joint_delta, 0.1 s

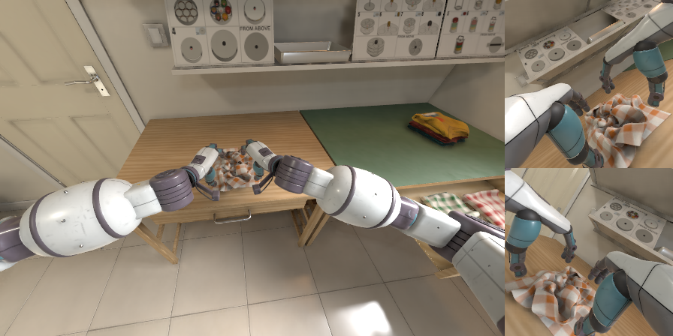R joints 69 48 -55 129 8 -60 57, 703 -77 858, 46 15 -88, 83 27 48, 92, tips 21 2 153, 30 114 155, 6 115 155. L joints 89 51 -79 128 4 -60 75, 700 56 856, 46 -16 -88, -83 27 -48, 93, tips 21 -2 153, 30 -114 155, 6 -115 155. Torso joints 372. Base. Head -9 46. Camera 235 -12 1323, 69 -10 -72, -15 -99 0

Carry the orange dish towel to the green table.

R498500500499499501500499t500501500i500500500m500500500 L499500500497499503500501t500499500i500500500m500500500 B500500500 E499500
